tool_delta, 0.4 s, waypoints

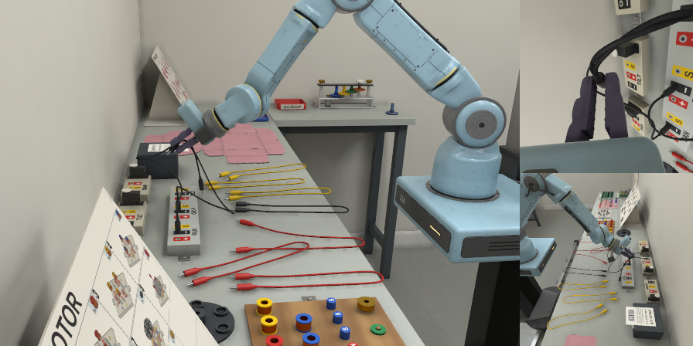R -179 353 1187, -81 58 6, 58 81 9, 11. Base. Camera 511, 1 33 94, 100 -2 0

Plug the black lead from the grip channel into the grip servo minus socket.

R524475534510494406490 B500500500
